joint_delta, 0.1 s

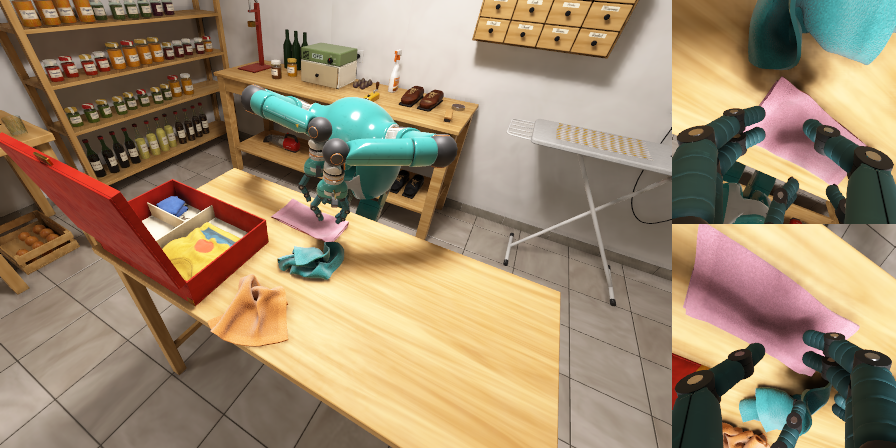R joints 145 32 -87 87 112 -85 -37, 458 92 109, 6 0 -100, -53 85 -3, 36, tips 0 -27 145, 12 26 146, -12 26 146. L joints 136 72 -90 99 -65 88 -2, 515 178 102, -6 -7 -100, 55 -84 3, 36, tips 0 27 145, 12 -26 147, -12 -26 146. Torso joints 329. Base. Camera 1201 568 714, -69 -37 -63, -50 86 5

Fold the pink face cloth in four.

R513463492480499500575501t500500500i500500500m500500500 L487510511508499496437501t500500500i500500500m500500500 B500500500
